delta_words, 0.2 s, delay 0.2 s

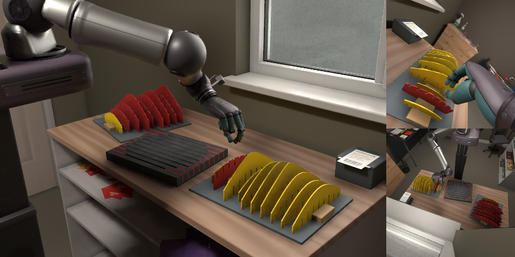R 103 483 1128, 17 97 -17, 71 -24 -67, 10, tips 15 34 124, 23 59 126, 6 59 125, -10 40 66, -22 39 59. Base. Camera 632, -1 37 93, 100 4 0

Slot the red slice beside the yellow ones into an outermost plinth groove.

R right 1 down 22 away 6 cw 2 open 1t500501499i500500500m500500501l500500500 B500500500
